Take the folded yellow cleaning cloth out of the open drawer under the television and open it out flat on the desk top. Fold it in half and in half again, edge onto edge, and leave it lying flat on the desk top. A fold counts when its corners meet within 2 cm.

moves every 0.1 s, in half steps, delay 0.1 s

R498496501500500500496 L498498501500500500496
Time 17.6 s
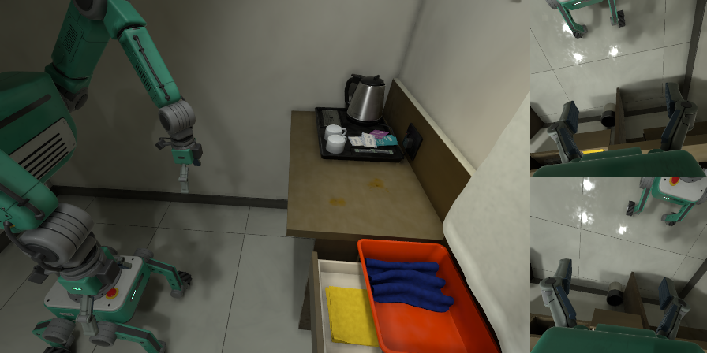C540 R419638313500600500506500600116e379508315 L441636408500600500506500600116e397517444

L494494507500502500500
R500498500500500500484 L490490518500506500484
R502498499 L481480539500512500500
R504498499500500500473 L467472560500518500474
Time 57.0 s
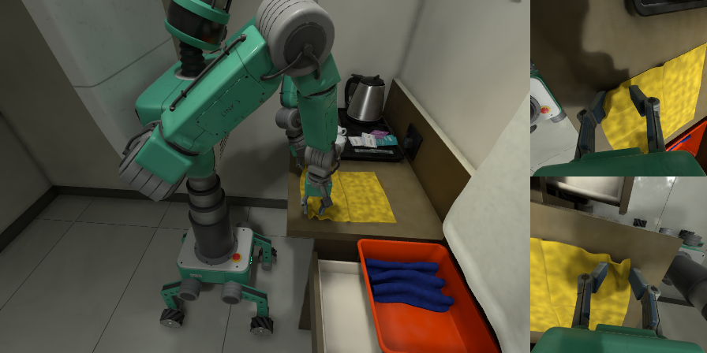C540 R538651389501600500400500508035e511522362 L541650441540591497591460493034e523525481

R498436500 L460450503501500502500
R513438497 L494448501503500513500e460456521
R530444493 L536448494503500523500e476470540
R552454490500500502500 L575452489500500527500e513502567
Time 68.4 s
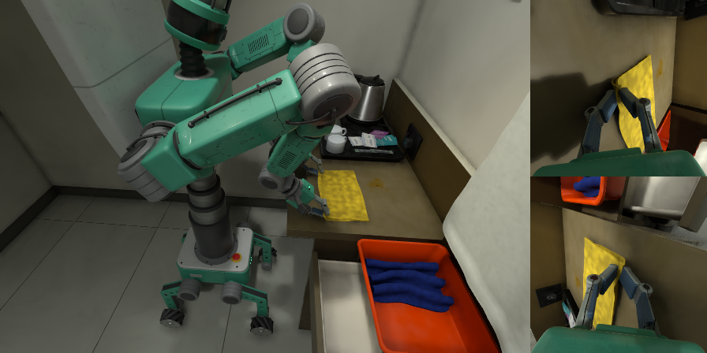C540 R546653388574567494433574506005e524541358 L550653439574567494567426494005e528538468

hold
hold
R500498500 L501498502
hold
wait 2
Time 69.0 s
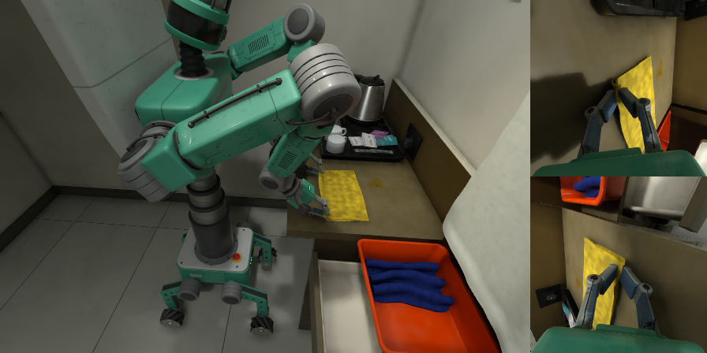C540 R547653388574567494433574506005e524541357 L551653439574567494567426494005e528538469

R498496500499500496500 L498496501499500498500e507506506
R498492500498500489500 L498494501e511510515
R496490501498500481500 L496494501499500496500e514514518
R491488502496500472500 L494494501499500494500e512516511
R489486502496500466500 L489492502500500492500e508514500
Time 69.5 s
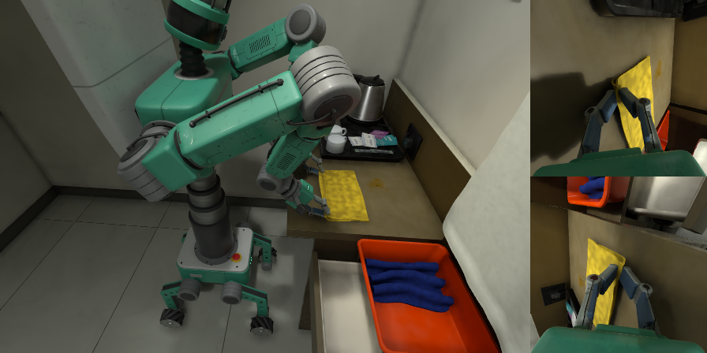C540 R546652387578562494438579505005e525543360 L551653439575566493566425494005e530540471

R487486503496500464500 L489492502500500492500
R485490503498500467500 L485494501498500491500
R481492502497500470500 L483496502498498489500
R479494501497500477500 L479498503498498489500e506524485
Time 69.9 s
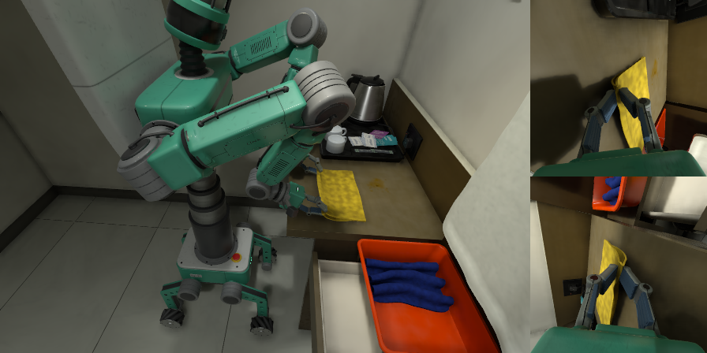C540 R544650388591542493458591503005e527553371 L549652439578562493562421495005e531542470

R477496503498500481500 L477498503500500490500e510530492
R479496503499500487500 L481498502500500492500e514528501
R485496503500500492500 L485498501499500494500e513524505
L492498500
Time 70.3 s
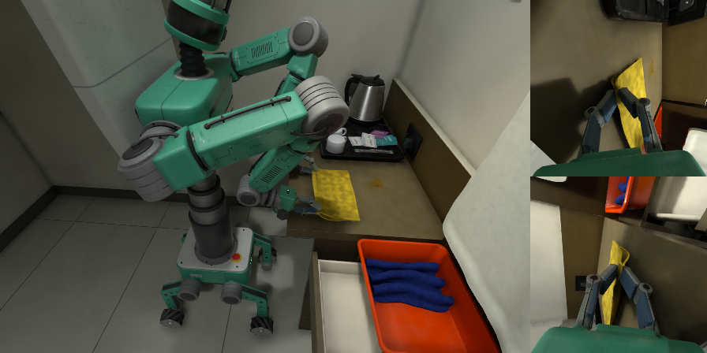C540 R540650388595529492471596502005e528561378 L545652440582557493556418495005e532547468

hold
hold
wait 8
R500496500 L502496500
R502494499499500504514 L506494499500500500516
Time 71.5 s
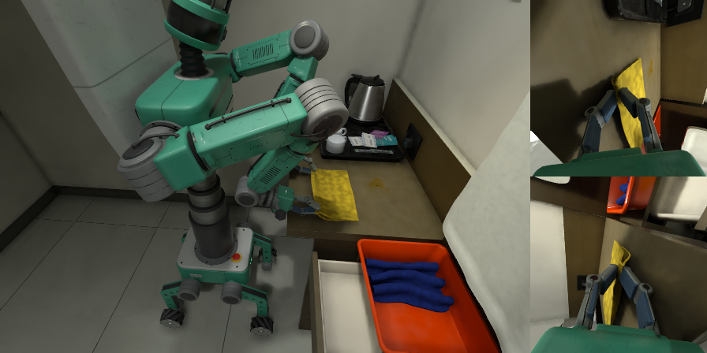C540 R539650388596528492472596502005e528562379 L544652440583556493555417496005e533549468

R504490499500502508500 L508490500
R504488499500502510533 L509486498500500500533
R504486499502500511500 L504482499
R500486502501500513518 L498476500
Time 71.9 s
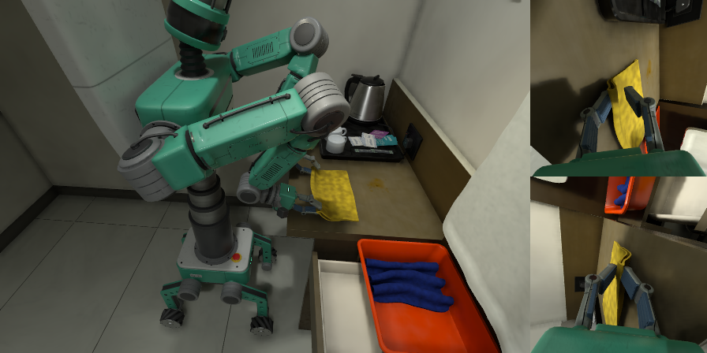C540 R540649388594532491468595502017e527558376 L546651440583556493555417496033e533547469

R482486514503500523500 L473470502
R472484524502498533500 L450464505500498502500
R478480526496492542500 L458462504491490510500
R495474521489484547500 L485464503485480521500
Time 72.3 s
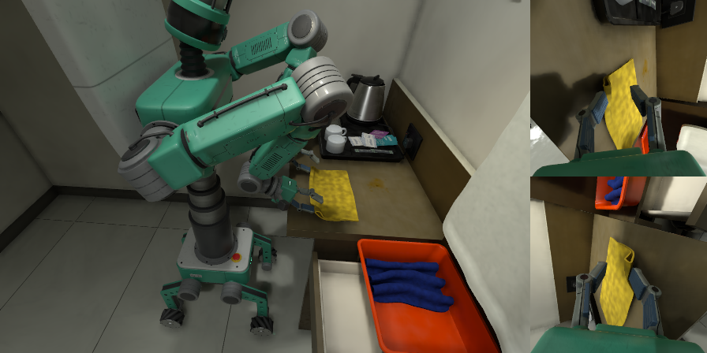C540 R538646391588547492453588503038e525548370 L541645440582556493556417496038e531542470

R512462519485478548503 L509466504479472530500
R521452515483474547500 L519466505475468535500
R528448513482472549500e427402433 L524466504473468537500
R530450511482472549500 L522470501473468537500e499490609
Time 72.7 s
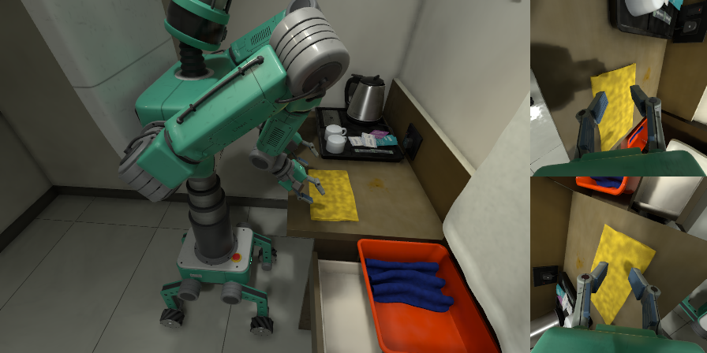C540 R539639394568573497427568486037e515526356 L541638441571571499570431518038e530534487

R532460512485474546500e435436505 L518476500476472533500
R530470513486478540500 L514482501479474530500
R527480515488474534500e498498491 L510484500480474524500
R527490515489462528500e533530456 L507488497483468521500
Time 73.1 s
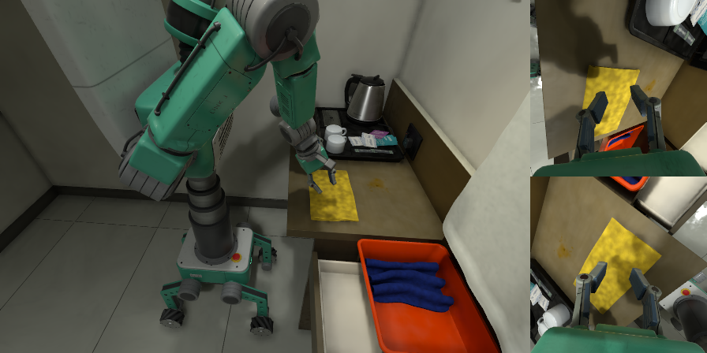C540 R546631397543590497415539466038e502513354 L545633441552585498577454545038e529533506

R531498516490450524500 L503490495487462520500
R533500516491446520500 L500490490489460520500
R535498518492444519500 L499490487487458520500
R536496521492444517500 L499490485488458518500e510516502
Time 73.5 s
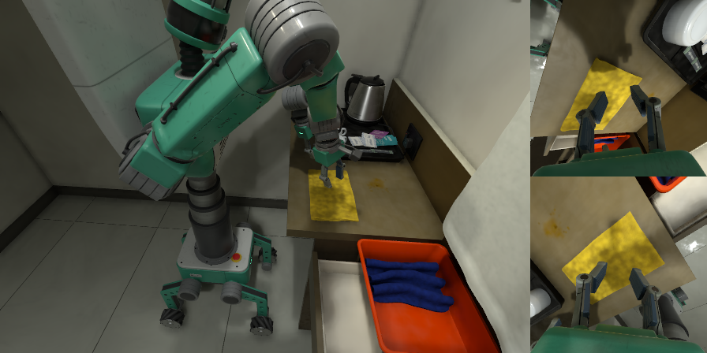C540 R554630401526597501425521438038e510521344 L547632440539592500568472568038e530534510

R538498521492444517500 L499492485490460518500e510518500
R540498524492444517500 L498494483490460518500e511518498
R542498524494444517500 L496494481488460518500e511518496
R539498526494446517500 L497494477488460518500e512516495
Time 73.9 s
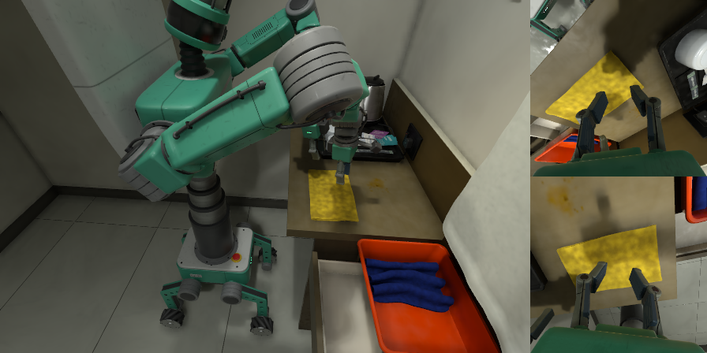C540 R562630405512599502453508412038e519534340 L547630437526597502547486587038e531537510

R536498523492454515500 L496496481490466516500e510516494
R525498516496466509500 L495496485493476511500e507514497
R514496511497478505500 L496496491495484505500
hold
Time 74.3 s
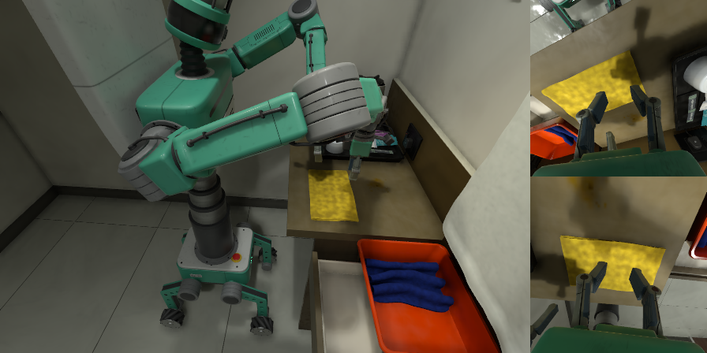C540 R570630410500600500484500401038e525544344 L547630433515599500525497597038e533539509

hold
hold
hold
hold
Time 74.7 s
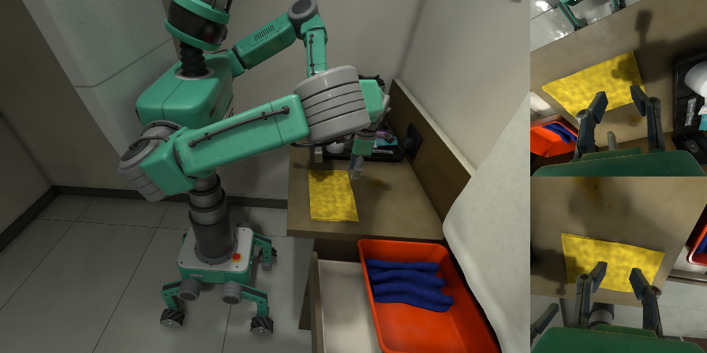C540 R571630410500600499488499401038e526545345 L547630432514599499522498598038e533539509

L496498499
hold
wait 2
R500506502502500500500 L497506487500498500500
R499518504501498502500 L494516472500496500500
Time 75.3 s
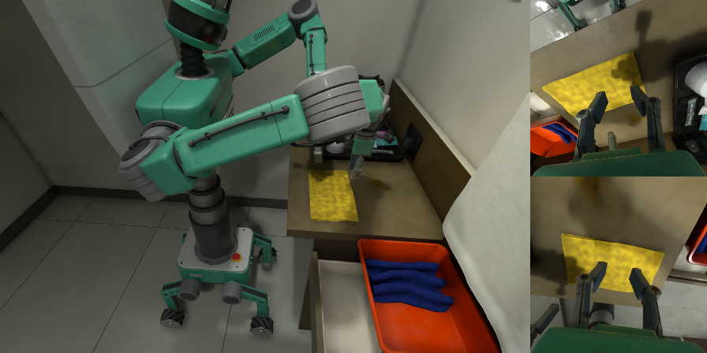C540 R571630410500600499488499401038e526545345 L546630432514599499522498598038e533539509

R500536508501498506500 L491534453500492502500
R501548513500496508500 L486548437498488501500e521534429
R499556512502496509500 L487556435498486500500e521540429
R498554508502496509500 L490554446498486500500
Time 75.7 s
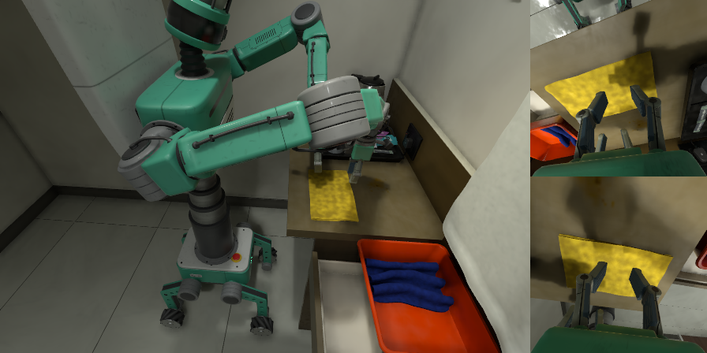C540 R571637412496600500490499401038e528550348 L545637424513599499516499599038e536543498

R497550503 L491550467498490500500
R497544503501498502500 L493546484498494500500
R497538503 L497538495
R498532501 L499532498
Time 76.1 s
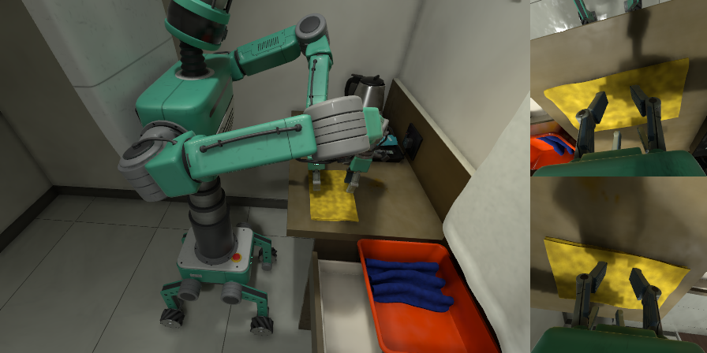C540 R571648414491600501492500400038e531558350 L544648416514599499509499600038e538549488

R500522500 L499522498e508524494
R498512500 L498512500
hold
hold
